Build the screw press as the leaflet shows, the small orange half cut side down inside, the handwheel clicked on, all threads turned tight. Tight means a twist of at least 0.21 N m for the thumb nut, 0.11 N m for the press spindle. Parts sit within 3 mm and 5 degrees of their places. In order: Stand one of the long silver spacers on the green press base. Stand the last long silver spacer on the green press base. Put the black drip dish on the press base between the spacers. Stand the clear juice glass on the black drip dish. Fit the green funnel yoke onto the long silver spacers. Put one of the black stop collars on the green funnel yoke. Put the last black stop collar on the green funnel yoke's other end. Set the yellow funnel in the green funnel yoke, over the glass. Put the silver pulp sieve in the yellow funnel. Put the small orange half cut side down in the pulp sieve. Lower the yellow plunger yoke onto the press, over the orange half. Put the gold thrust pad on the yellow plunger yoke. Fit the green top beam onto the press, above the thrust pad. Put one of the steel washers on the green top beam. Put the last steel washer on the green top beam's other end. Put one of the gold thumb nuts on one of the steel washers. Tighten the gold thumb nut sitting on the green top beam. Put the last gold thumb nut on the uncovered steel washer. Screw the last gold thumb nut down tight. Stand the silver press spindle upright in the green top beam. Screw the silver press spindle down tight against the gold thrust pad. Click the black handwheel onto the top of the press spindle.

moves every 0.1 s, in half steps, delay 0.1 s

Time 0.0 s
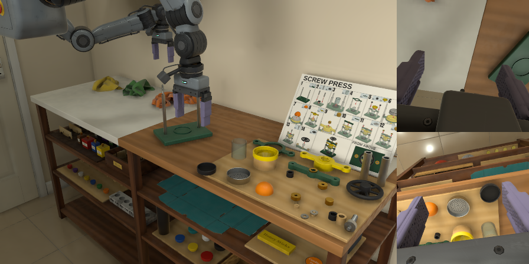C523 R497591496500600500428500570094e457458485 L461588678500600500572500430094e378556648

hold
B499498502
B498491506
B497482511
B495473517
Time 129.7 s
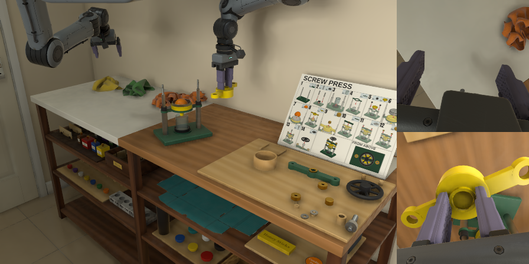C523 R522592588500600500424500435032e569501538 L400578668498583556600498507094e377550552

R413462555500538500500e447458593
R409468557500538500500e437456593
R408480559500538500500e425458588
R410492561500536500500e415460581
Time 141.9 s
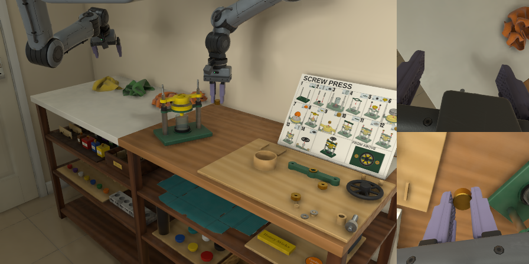C523 R515603578500600500403500525023e567500541 L400578668498583556600498507094e377550552

R431490582
R431494580
R429500578
R429504578
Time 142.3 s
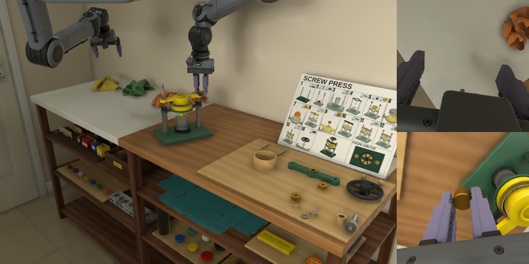C523 R500601596500600500403500525023e551503556 L400578668498583556600498507094e377550552

R432510574
R438512569e415502545
R455512550e434500532
R472510532e457502518
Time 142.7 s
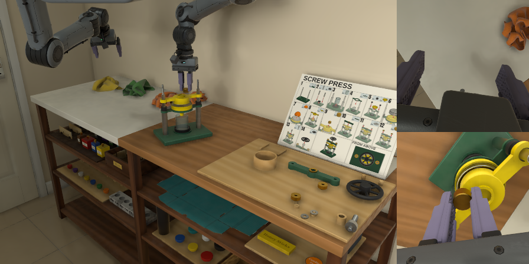C523 R486603611500600500403500525023e533504566 L400578668498583556600498507094e377550552

R487508515e478502507
hold
hold
hold
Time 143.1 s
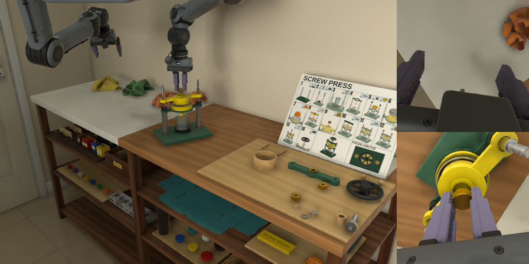C523 R483605614500600500403500525023e530504567 L400578668498583556600498507094e377550552

R500510498
R500518498
R500520498
R500516502
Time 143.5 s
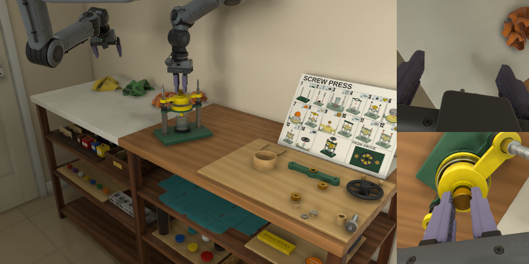C523 R483607614500600500403500525023e529506567 L400578668498583556600498507094e377550552

R500510500
hold
R502500500
hold
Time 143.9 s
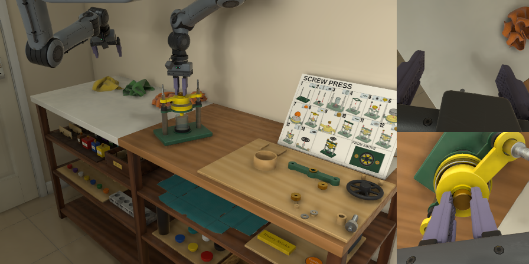C523 R483609614500600500403500525023e528506566 L400578668498583556600497507094e377550552

R500500500500500500513
hold
hold
hold
hold
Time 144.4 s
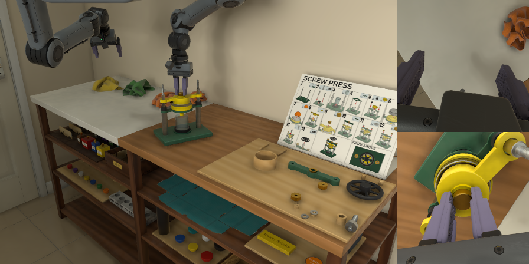C523 R483609614500600500403500525031e528506566 L400578668498583556600497507094e377550552

hold
hold
hold
R500484500
R504470498
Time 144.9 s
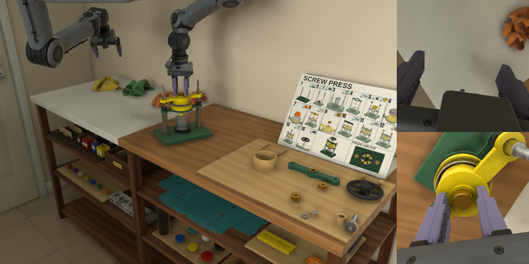C523 R483608614500600500403500524036e529506567 L400578668498583556600498507094e377550552

R519466487
R536472468
R557480447
R574486436500500500508e591486455
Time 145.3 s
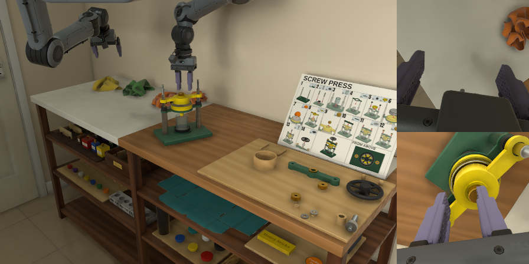C523 R491601607500600500403500524036e541503562 L400578668498583556600497507094e377550552

R582492429500502500500e593484445
R582496427498504500500
R582502427498508502500
R582508429500512502500
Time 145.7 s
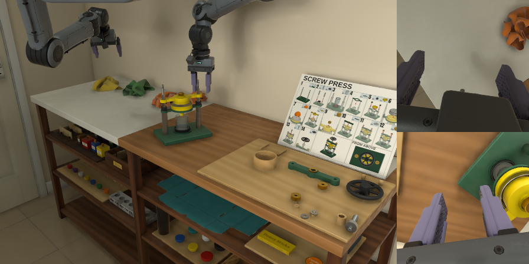C523 R509600591500600500404500528044e561501549 L400578668498583556600497507094e377550552

R584518431500516500500
R582528433500516500500e554494427
R580536434500518500500e546494429
R580542436500518500500e538496430
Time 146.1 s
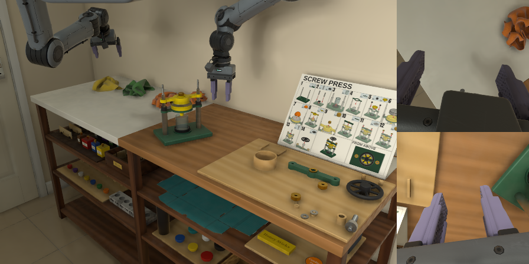C523 R527606576500600500408500540044e573500532 L400578668498583556600497507094e377550552

R580548438500518500500
R580550440500518500500
R578548438500518500500
R578546438500518500500
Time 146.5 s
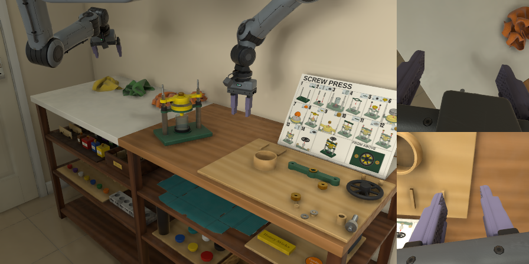C523 R545617563500600500415500552044e580499517 L400578668498583556600497507094e377550552

R580544436500518500500
R580542436500518500500
R580540436500518500500e510492459
R580538436500516500500e508492464
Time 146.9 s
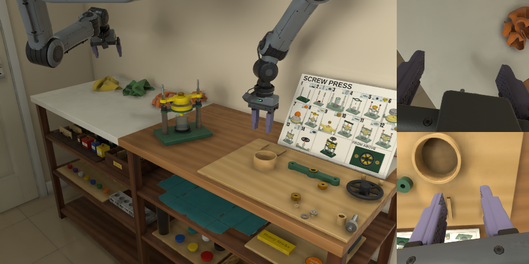C523 R562626549500600499423500563044e582498506 L400578668498583556600497507094e377550552

R582536437500514500500e506494466
R582536433500512500500e504498468
R582534433e502500472
R580534434e499504478
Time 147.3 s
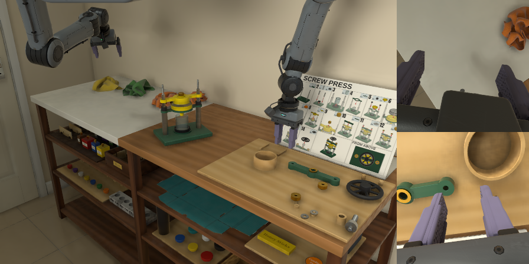C523 R580634534499600499428500570044e583498499 L400578668498583556600497507094e377550552

R578532438502500498500e499510486
R569530442
R553524457
R534518472
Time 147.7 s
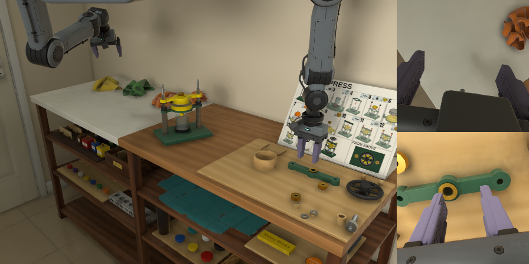C523 R595641522500600500428500570044e583501497 L400578668498583556600497507094e377550552

R517508489
R506502496
R500500500
hold
hold
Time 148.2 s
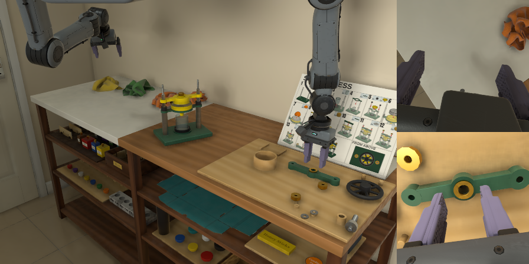C523 R598642521500600500428500570044e582502497 L400578668498583556600497507094e377550552

hold
R500514500
R500526500
R498530500
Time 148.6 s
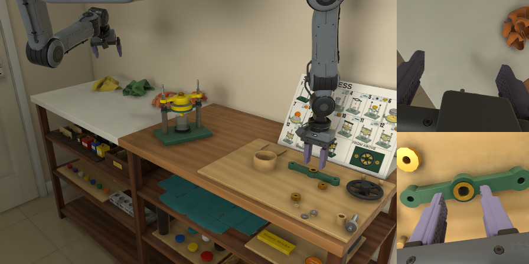C523 R597645520500600500428500570044e581505498 L400578668498583556600498507094e377550552

R500526502
R500516500
hold
hold
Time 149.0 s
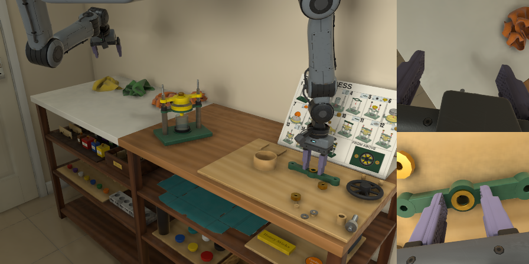C523 R597649520500600500428500570044e579508500 L400578668498583556600498507094e377550552

R500498502500500500460
R500500502500500500460
R500500500500500500460
hold
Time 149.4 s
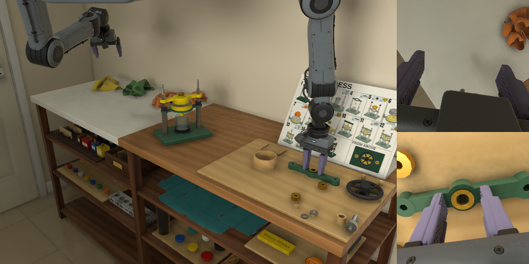C523 R597648521500600500428500570044e579508500 L400578668498583556600497507094e377550552

hold
R500500500500500500463
hold
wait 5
R500488500
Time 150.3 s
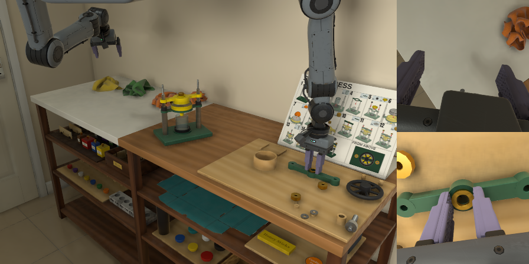C523 R597648521500600500428500570027e579508500 L400578668498583556600497507094e377550552

R498474502
R496454508
R483436517
R464432534
